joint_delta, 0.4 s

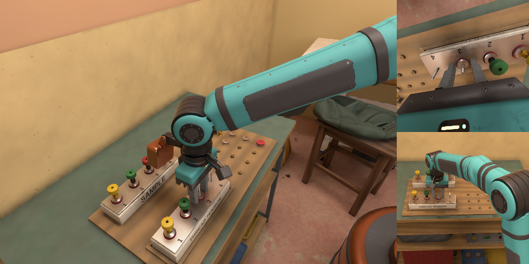R joints -12 17 97 0 66 28, 785 151 788, 0 0 -100, 28 96 0, 37. Camera 646 530 1279, 27 -76 -59, -95 -30 -4

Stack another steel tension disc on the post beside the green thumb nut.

R507483469500548493500
